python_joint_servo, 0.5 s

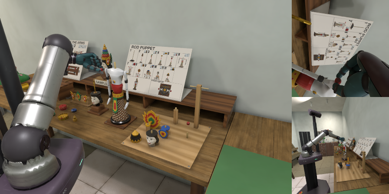R joints -91 54 36 59 -98 103 32, 96 594 287, 85 -40 -35, 43 90 0, 4, tips 15 32 124, 16 58 126, 7 44 67, -10 42 60, -22 40 54. Torso joints 586. Base. Camera 446 -421 592, -10 90 -42, 99 9 -4
arm.servo_j([-1.583, 0.935, 0.627, 1.025, -1.718, 1.801, 0.563])
arm.gripper.move(0.004)
arm.move_thumb(0.015, 0.032, 0.124)
arm.move_index(0.016, 0.058, 0.126)
arm.move_middle(0.007, 0.044, 0.067)
arm.move_ring(-0.010, 0.042, 0.060)
arm.move_little(-0.022, 0.040, 0.054)
torso.move(0.586)
base.move(0.000, 0.000, 0.000)

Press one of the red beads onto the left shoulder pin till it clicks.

arm.servo_j([-1.578, 0.933, 0.626, 1.028, -1.718, 1.797, 0.562])
arm.gripper.move(0.000)
arm.move_thumb(0.016, 0.042, 0.121)
arm.move_index(0.017, 0.049, 0.123)
arm.move_middle(0.007, 0.045, 0.064)
arm.move_ring(-0.010, 0.043, 0.057)
arm.move_little(-0.021, 0.041, 0.052)
